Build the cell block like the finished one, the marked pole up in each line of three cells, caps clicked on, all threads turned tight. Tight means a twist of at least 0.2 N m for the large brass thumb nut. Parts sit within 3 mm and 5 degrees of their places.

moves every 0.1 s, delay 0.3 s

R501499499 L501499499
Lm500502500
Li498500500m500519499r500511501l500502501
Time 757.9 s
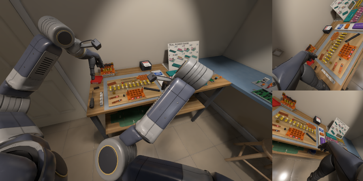C544 R535584329500600500513500599096t515488623i521606624m504606625r487607622l472604602e485575265 L446566359500600500487500401096t515512623i521394624m504394625r487393622l472396602e390560295

Li496500500m500544485r500542494l502524507
Li495500500m501554462r502563467l506554496
Lm502539457r503549448l507560468
Li498500500m502516470l505537455
Lm501504488l501510466
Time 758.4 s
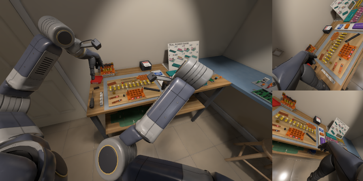C544 R535584329500600500513500599096t515488623i521606624m504606625r487607622l472604602e485575265 L446566359500600500487500401080t515512623i517394624m505440608r488439612l474425609e390560295

Lm500501494l500500486
Lm500500496r500500498l500498495
Rm500498500 Lm500500497r500499496l500499497
Ri498500500m500481499r500489501l500498501
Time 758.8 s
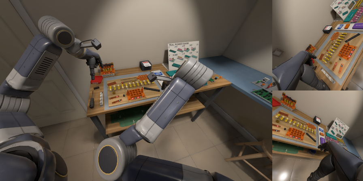C544 R535584329500600500513500599096t515488623i521606624m504606625r487607622l472604602e485575265 L446566359500600500487500401072t515512623i515395624m506456576r490460570l479462562e390560295

Ri496500500m500456485r500458494l502476507 Lr500500498
Ri495500500m502446462r502437467l506446496
Rm502460457r503451448l507440468
Ri498500500m502484470l505463455
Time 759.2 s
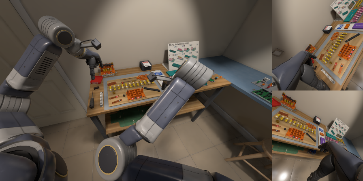C544 R535584329500600500513500599091t515488623i519605624m504582622r487588622l472597606e485575265 L446566359500600500487500401072t515512623i515394624m506456575r490460567l478461560e390560295

Rl501490466
Rm500499494l500500486
Rm500500496r500500498l500502495
Rr500501496l500501497
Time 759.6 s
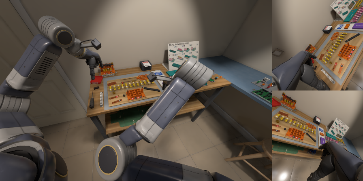C544 R535584329500600500513500599072t515488623i515605624m506544579r490540571l479538566e485575265 L446566359500600500487500401072t515512623i515394624m506456575r490460567l478461560e390560295

R502497501502500500500
R503493505503500500500r500500498e503502506
R504489509505499500500r500500499e505504510
R505485512507499499500e508505513
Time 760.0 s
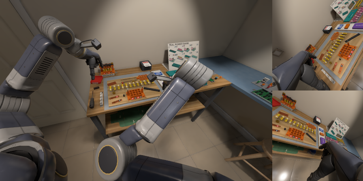C544 R535584330500600501513499599072t515488623i515606624m506544575r490540567l478539560e485575265 L446566359500600500487500401072t515512623i515394624m506456575r490460567l478461560e390560295

R505480515509498499500e510506516
R506477517510498498500e513506519 L501499498
R507474519511497497500e517507522
R507470520512496497500e519508524
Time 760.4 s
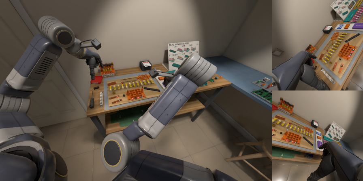C544 R537577336501599511511489599072t515488623i515606624m506544575r490540566l478539560e489577271 L446566359500600500487500401072t515512623i515394624m506456575r490460567l478461560e390560295

R507468520513496496500e522508525
R507468520513495494500e526510526
R505469520512493492500e530511526
R504472519511492491500e535511526
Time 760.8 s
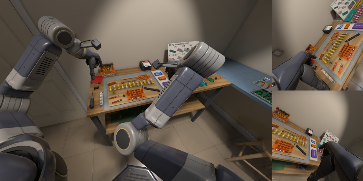C544 R540564346506596528505471596072t515488623i515606624m506544575r490540566l478539560e497580281 L446566359500600500487500401072t515512623i515394624m506456575r490460567l478461560e390560295

R502476518509491490500e539512525
R501482517507491488500e543511523
R500489517504490487500e545512520
R500499516501489487500e548512517
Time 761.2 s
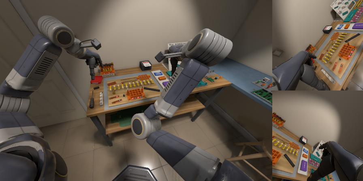C544 R541550357517587546485456589072t515488623i515606624m506544575r490540566l478539560e512585293 L446566359500600500487500401072t515512623i515394624m506456575r490460567l478461560e390560295

R501507515498488487500e551512513
R500512513497487488500e553511509
R499513510497485489500e553507506
R497512506497484491500e552502504
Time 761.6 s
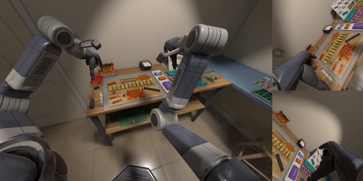C544 R542550364526583549465461585072t515488623i515606624m506544575r490540566l478539560e534590300 L446566359500600500487500401072t515512623i515394624m506456575r490460567l478461560e390560295

R495510502497483493500e550498501
R495512498496482494500e547496498
R497517495493483494500e546495495
R500522492491484496500e545495492
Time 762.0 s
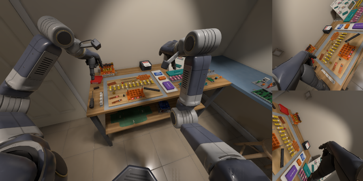C544 R540556368527582551440473576072t515488623i515606624m506544575r490540566l478539560e557591302 L445566359500600500487500401072t515512623i515394624m506456575r490460567l478461560e390560295

R503526488489486498500e544495489
R506530485487487499500e542495486
R509532483486488500500e540496483
R511532480485490502500e537495482
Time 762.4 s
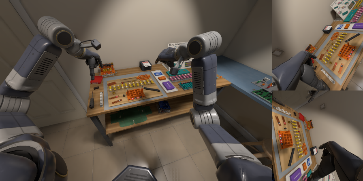C544 R539566364522587544422488562072t515488623i515606624m506544575r490540566l478539560e577589298 L445566359500600500487500401072t515512623i515394624m506456575r490460567l478461560e390560295

R512531477484492503500e535494480
R513529476484493504500e531495479
R514526475484495506500e528495479
R514524475484497507500e525495479
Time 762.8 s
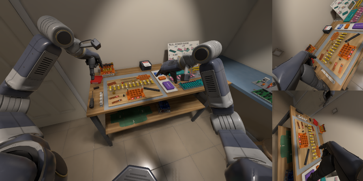C544 R543582355515595526414500551072t515488623i515606624m506544575r490540566l478539560e594586290 L445566359500600500487500401072t515512623i515394624m506456575r490460567l478461560e390560295

R514520476485498507500e522494480
R512517476486499507500e519495481
R511514478487499507500e516496482
R510511481488500507500e513496484
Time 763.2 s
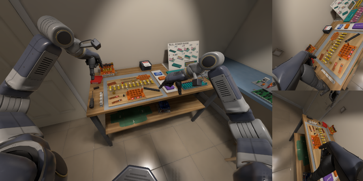C544 R549593344505600503411503545072t515488623i515606624m506544575r490540566l478539560e605584280 L445566359500600500487500401072t515512623i515394624m506456575r490460567l478461560e389560295

R509509483490501506500e511496486
R507507485492501505500e509497488
R506505488493501505500e507498490
R504503491495501504500e505498493
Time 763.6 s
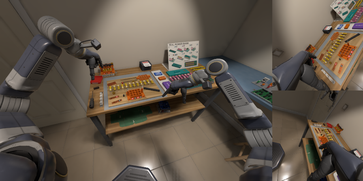C544 R553599335494599485411502545072t515488623i515606624m506544575r490540566l478539560e612583272 L445566359500600500487500401072t515512623i515394624m506456575r490460567l478461560e389560295

R503501494497501502500e503499496
R501501496e501499499
R500500498
hold
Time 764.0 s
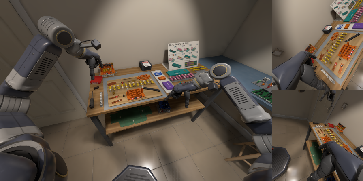C544 R555600331488597477411500546072t515488623i515606624m506544575r490540566l478539560e614582269 L445566359500600500487500401072t515512623i515394624m506456575r490460567l478461560e389560295

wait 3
R500499498
hold
hold
Rt500502501i500498501 L501502498500502500500
Rt500510502i500490502 L503505496500506499500
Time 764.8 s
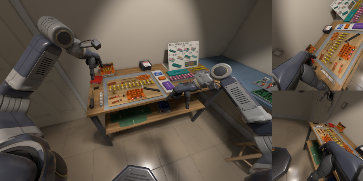C544 R555600330488597477411500546072t515488623i515606624m506544575r490540566l478539560e615582268 L445566359500600500487500401072t515512623i515394624m506456575r490460567l478461560e389560295

Rt500512501i500488501 L506510494499511498500
Rt500513501i500489500 L509515492498516497500
Ri500494499 L513520489496521496500
Ri500491499 L516524487496525496500
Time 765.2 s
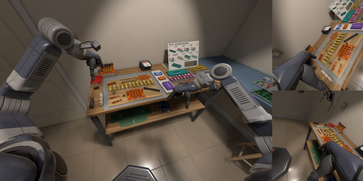C544 R555600330488597477411500546063t515493624i515597626m506544575r490540566l478539560e615582268 L446568358501600499480500402072t515512623i515394624m506456575r490460567l478461560e389563295

Rt500503498i500489500 L518526487496527496500e505527499
Rt500507499i500489500 L518527486496528495500e507524500
Rt500510500i500488500 L518527486495528495500e509523502
Rt500511500i500488500 L518527486496528495500e512523504
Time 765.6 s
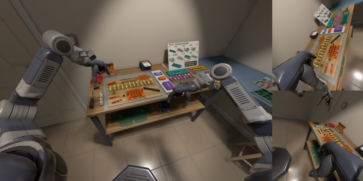C544 R555600330488597477411500546045t515504625i515585625m506544575r490540566l478539560e615582268 L453578353505600493448497414072t515512623i515394624m506456575r490460567l478461560e390575294

R500499499t500510500i500489500 L518526487496527495500e513521505
Rt500509500i500495500 L518525487496526496500e514516507
Rt500510500i500496500 L515521488497523497500e513512507
Rt500501499i500496499 L512517490497518497500e511509506
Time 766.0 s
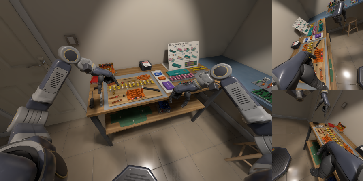C544 R555600330488597477411500546026t515516625i515570626m506544575r490540566l478539560e615582268 L461590347508598483417497444072t515512623i515394624m506456575r490460567l478461560e395585295

Rt501512497i502485496m500500498r500500498l501500498 L508512493498512498500
Rt500503500i500499500m500500499r500500499l501500500 L505506496499507499500
Rt501511498i501492498m500500499r500500499l500500499 L502502497499504499500
Rt499498501i498507502m500500501r500500501l500500501 L500501498
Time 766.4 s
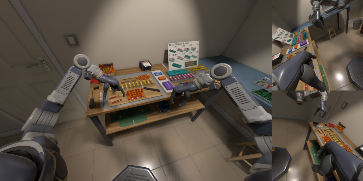C544 R555600330488597477411500546015t515524624i516564625m506544574r490540566l478539560e615582268 L467599342506597476404499474072t515512623i515394624m506456575r490460567l478461560e400589297

Rt499499501
hold
hold
hold
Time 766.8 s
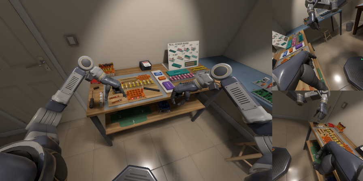C544 R555600330488597477411500546006t516531623i516560625m506544574r490540566l479539559e615582268 L468600341506597474402500479072t515512623i515394624m506456575r490460567l478461560e400590298

Ri500501500 L500499499
L500498498
hold
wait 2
R500497499 L500497499
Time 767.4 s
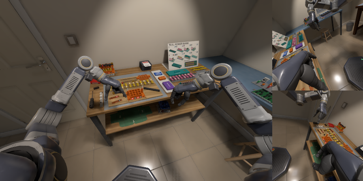C544 R555600330488597477411500546010t515529624i515564626m506544574r490540566l479539560e615582268 L468600341506597474402500479072t515512623i515394624m506456575r490460567l478461560e400590298

R500491499e499491501 L500491499e500490500
R500484499e499484501 L500484499e500483500
R499482498e499482501 L499482499e500481500
R499485498e499485501 L499486499e501486500
R500492499e499492501 L500492499e501492501
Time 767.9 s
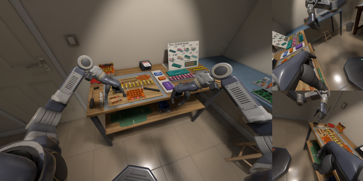C544 R555600330488597477411500546010t515529624i515564626m506544574r490540566l479539560e615581268 L468600341506597474402500478072t515512623i515394624m506456575r490460567l478461560e400588298

Re499499502
L500500499
hold
hold
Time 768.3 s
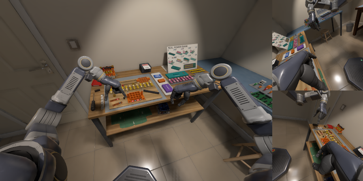C543 R555601330488597477411500546010t515529624i515564626m506544574r490540566l479539560e615582268 L468600341506597475402500478072t515512623i515394624m506456575r490460567l478461560e400590298

hold
B504499503
B511496508
B519492514
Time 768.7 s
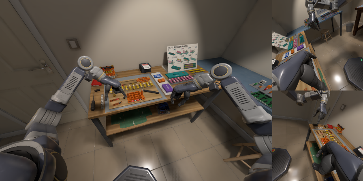C544 R555600330488597477411500546010t515529624i515564626m506544574r490540566l479539560e615582268 L468600341506597474402500479072t515512623i515394624m506456575r490460567l478461560e400590298

B527489520
B535487526
B541485531
B546484534
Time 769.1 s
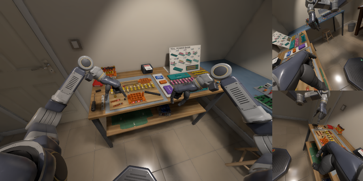C543 R555600331489597477411500546010t515529624i515564626m506544574r490540566l479539560e615582270 L468600342506597475402500478072t515512623i515394624m506456575r490460567l478461560e401590299

B549482537
B552481539
B553481540
B554481540
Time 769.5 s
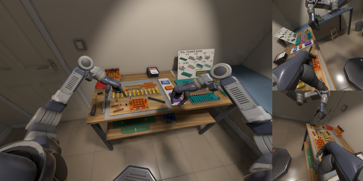C543 R555600330488597477411500546010t515529624i515564626m506544574r490540566l479539560e614582269 L468600342506597475402500479072t515512623i515394624m506456575r490460567l478461560e400589298

B552482539
B550482537
B546483534
B541485531
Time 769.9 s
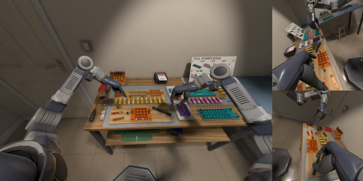C544 R555600330488597477411500546010t515529624i515564626m506544574r490540566l479539560e614582268 L468600341506597474402500479072t515512623i515394624m506456575r490460567l478461560e400589297

B534488526
B527490521
B520492515
B512495509
